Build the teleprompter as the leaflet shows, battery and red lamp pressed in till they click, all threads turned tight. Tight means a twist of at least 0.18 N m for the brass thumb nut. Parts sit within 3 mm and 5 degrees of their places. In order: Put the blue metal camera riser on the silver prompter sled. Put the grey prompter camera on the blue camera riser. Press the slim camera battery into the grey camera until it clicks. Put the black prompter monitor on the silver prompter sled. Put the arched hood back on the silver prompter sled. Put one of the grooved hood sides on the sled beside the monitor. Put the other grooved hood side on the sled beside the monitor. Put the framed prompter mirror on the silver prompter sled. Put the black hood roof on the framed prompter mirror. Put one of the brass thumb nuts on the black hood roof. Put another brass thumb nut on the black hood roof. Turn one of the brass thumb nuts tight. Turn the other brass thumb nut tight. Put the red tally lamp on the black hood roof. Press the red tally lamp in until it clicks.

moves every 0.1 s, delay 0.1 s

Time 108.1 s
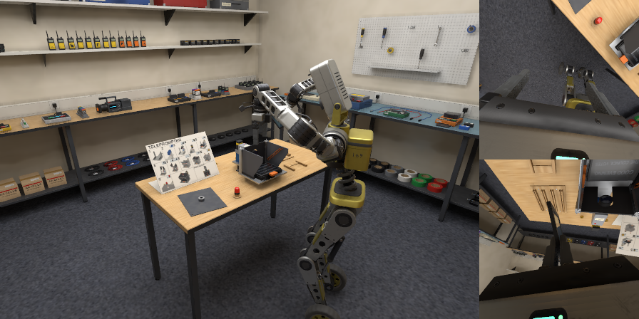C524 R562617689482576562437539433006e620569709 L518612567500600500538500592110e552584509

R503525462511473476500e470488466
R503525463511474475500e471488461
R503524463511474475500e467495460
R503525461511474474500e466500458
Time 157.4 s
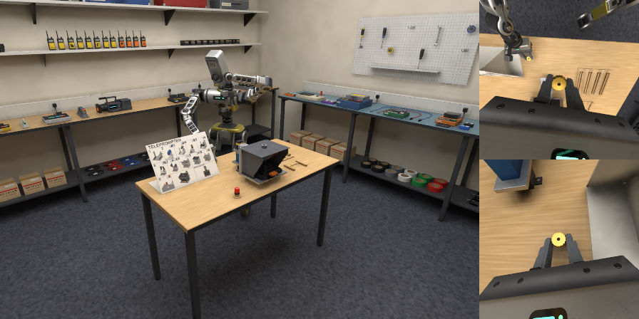C524 R449712735553572455436500423026e389649820 L475625773500600500586500550025e542585794

R470459531507500507500
R468458534508499508500
R468458534508499509500
R468459534508500509500
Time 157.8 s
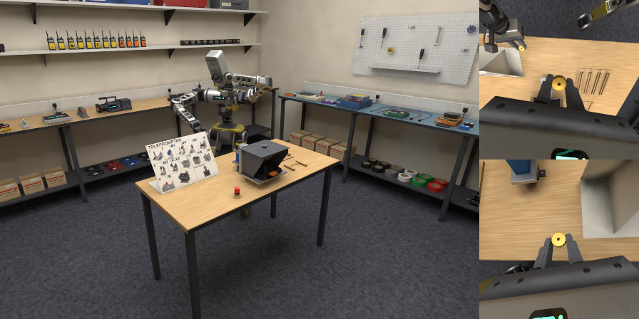C524 R436694749545581462436500423026e371629822 L475625773500600500587500550025e542585794

R469458534508500509500
R469457534508500509500
R469457534508499508500e480464524
R468457534508499508500
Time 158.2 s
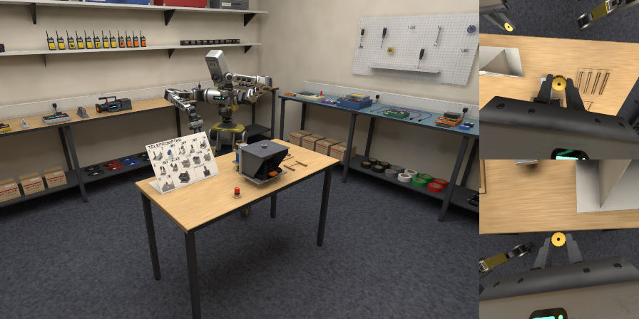C524 R423675764533590471436499423026e359611830 L475625773500600500586500550025e542585794

R468457534508500509500
R469457534508500509500
R469457534508499509500
R468456534508499509500
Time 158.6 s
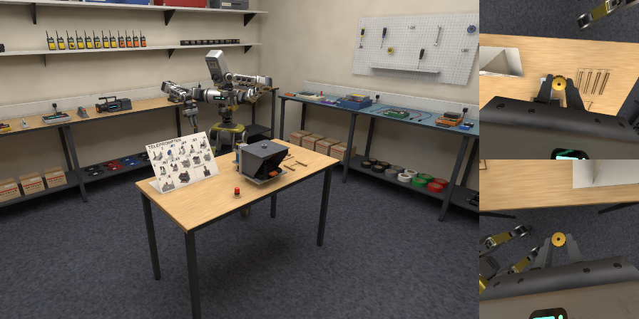C524 R409657779521596482436500423026e352598842 L475625773500600500586500550025e542585794

R468456534508500509500
R468456534507500508500e494480526
R468456534508499508500e495481526
R470458533508499508500
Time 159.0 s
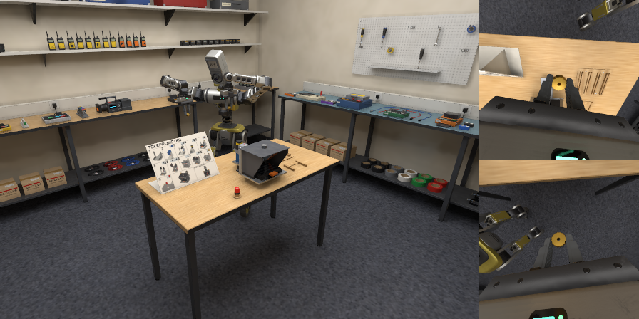C524 R395638793509599492436499423026e348590854 L475625773500600500587500550025e542585794

R476466527506500507500
R483476519504500505500
R491487509503499503500
R497495503
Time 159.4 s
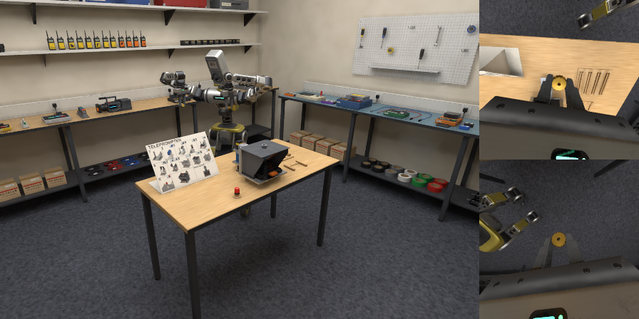C524 R386625804501600499436500423026e346585863 L475625773500600500587500550025e542585794

hold
hold
B499500499
B495500495
B487500488
